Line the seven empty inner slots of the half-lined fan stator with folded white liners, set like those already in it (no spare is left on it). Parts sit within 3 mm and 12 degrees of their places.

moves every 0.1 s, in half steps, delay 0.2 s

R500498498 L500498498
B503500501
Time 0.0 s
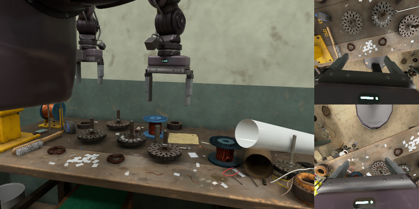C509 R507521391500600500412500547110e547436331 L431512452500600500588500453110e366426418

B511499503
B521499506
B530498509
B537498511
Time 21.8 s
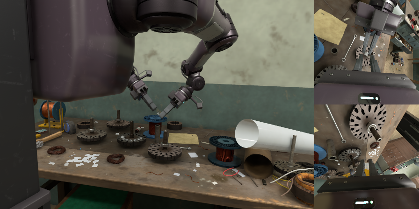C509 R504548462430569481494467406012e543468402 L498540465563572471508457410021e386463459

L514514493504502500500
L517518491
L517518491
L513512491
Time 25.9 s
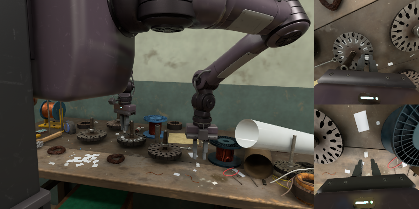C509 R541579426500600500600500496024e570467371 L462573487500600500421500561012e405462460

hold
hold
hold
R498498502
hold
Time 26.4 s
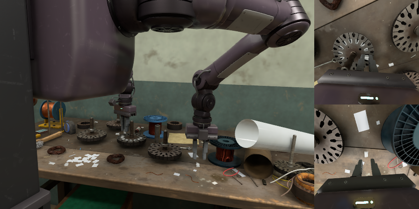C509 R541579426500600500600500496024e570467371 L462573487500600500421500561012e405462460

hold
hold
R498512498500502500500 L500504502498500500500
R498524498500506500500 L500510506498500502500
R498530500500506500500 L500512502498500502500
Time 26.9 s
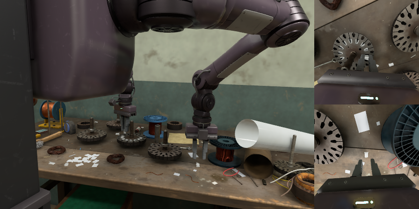C509 R541579427500600500600500496024e569468372 L462573487500600500420500561012e405463460

R496532500500506500500 L498508498e506516502
R498528498 L496504496e498518502
R498520496 L496504498e500520502
R498510498 L498502498e506512502
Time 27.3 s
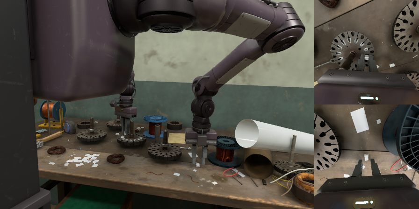C509 R541586427500600499600500491024e568472374 L462576488499600499420500561012e406465460

hold
hold
L498498498
L498494498
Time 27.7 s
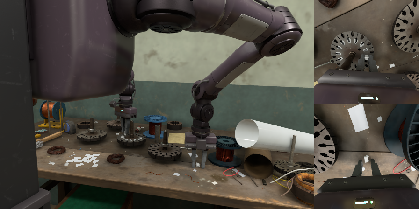C509 R541588426500600500600500491024e568472374 L462576488499600499420500561012e406466460

hold
L500496496
hold
L498502498
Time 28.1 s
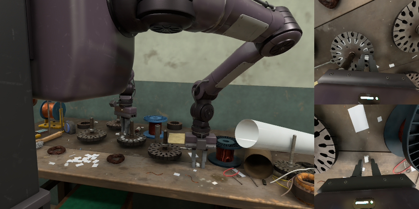C509 R541588426500600500600500491024e568472374 L462575488499600498421500561012e406466460

L498506500
L498506500
hold
L498502498
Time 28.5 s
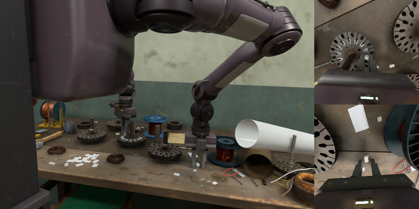C509 R541588426500600500600500491024e568472374 L462576488499600498420500561012e406466460

hold
hold
L498506498
L498512498
L498510498
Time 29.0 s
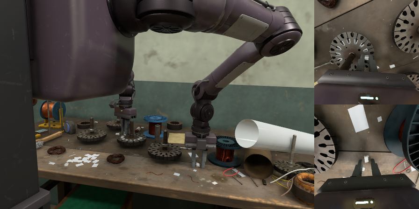C509 R541588426500600500600500491024e568472374 L462577488499600499421500561012e406467460

hold
L500500498
R498502500500500500486 L500500498500500500510
L498500498500500500506
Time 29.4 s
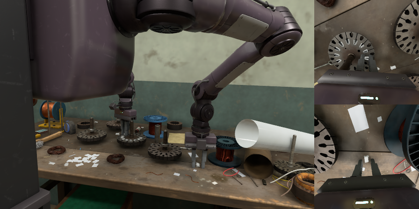C509 R541588426500600500600500491024e568472374 L462578488499600499420500561012e406468460

hold
hold
hold
hold
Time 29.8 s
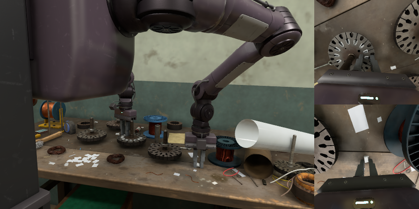C509 R541588427500600500600500491012e568472375 L462579488499600499421500561022e407468460

R498498498 L500498498500500500492
R498486498
R498472498
R498464498 L498498498
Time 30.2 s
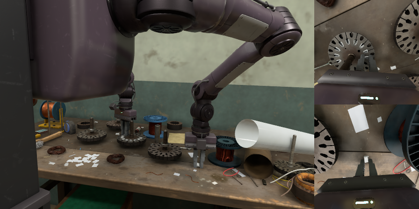C509 R541588427500600500600500491012e568472374 L462579488499600498421500561012e407468460

R498466498
R500478498
hold
hold
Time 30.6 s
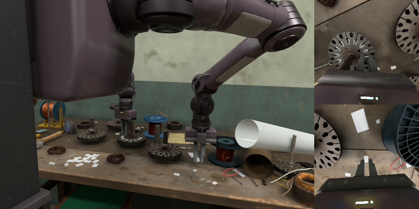C509 R541581427500600500600500491012e569469372 L462579488499600498421500561012e407468460

hold
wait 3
R496500496
hold
R498498498
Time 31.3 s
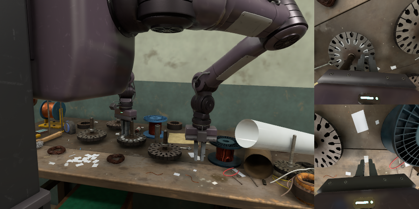C509 R541581427500600500600500491012e569469372 L462579488499600498421500561012e407468460

hold
hold
L498498498500500500506
hold
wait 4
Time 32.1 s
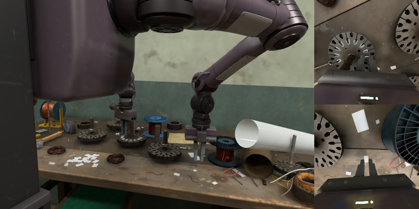C509 R541581426500600500600500491012e569469372 L462578488499600498420500561013e407468460

R496492502500496502500 L496490500500500500503
R491480509500490504500 L494470500
R477466522499476512500 L494442500
R460454537498454524500 L496414500
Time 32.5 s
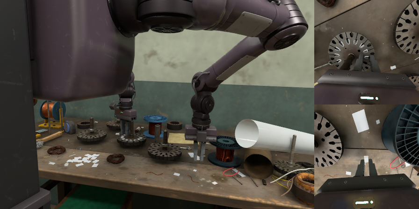C509 R540580427499600500600501493012e569468372 L462577488499600498421500561021e405466460

R449446551498438534500 L502394498500502496500
R442442562503430542500 L509386491497506492500
R438438566509428546500e460478559 L533400476493520478500
R436438564515428547500 L565428456485538459500
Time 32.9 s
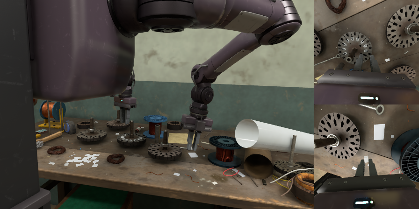C509 R532570436480598494593521530012e565464379 L462557488501600498421502562021e399455459

R436438564521430549500 L586452440484548445500
R436440562525434550500 L596466436488552437500
R440442560527440548500 L596472436494550432500
R443446554529446546500 L592476438500544434500
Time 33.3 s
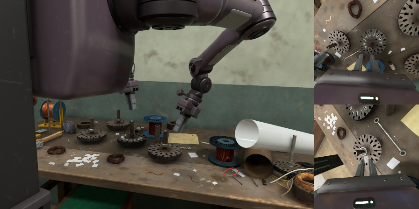C509 R518556451451586487552541575012e555461392 L477543478531594485448530580021e389455459

R450462539526460536500 L577486449502532446500
R461488517516478523500 L556502464502518468500
R474504502507490512500 L533510478501508486500
L515506489500502494500
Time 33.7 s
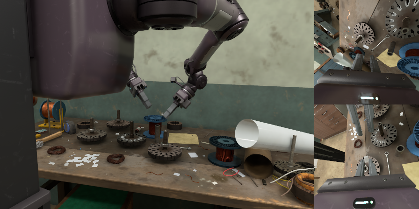C509 R506547462433571481510534593012e546462400 L495539467560574472489543589021e385464459

R498500496
hold
hold
hold
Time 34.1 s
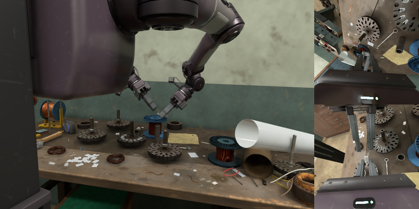C509 R504548462431569480506533594012e545462400 L498540465563572470492544590021e386465459

hold
R502500496
hold
hold
R500498496
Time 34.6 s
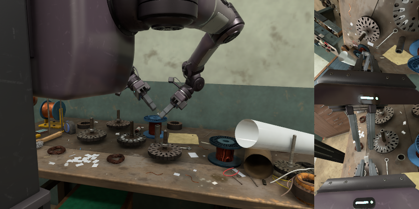C509 R504548462431569480506533594012e545463400 L498540465563572470492544590021e386465459

hold
L502500498
L508508495502502500500
L515516491502504502500
L519520491502504502500e534502506
L517518491
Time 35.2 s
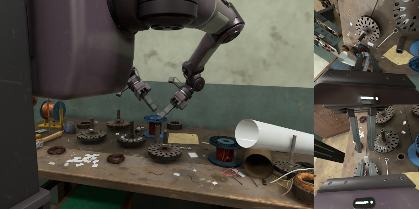C509 R504548462431569480506533594012e546462400 L500542465562572470493543590021e388466460

L511512491
L506506494500500500488
hold
hold
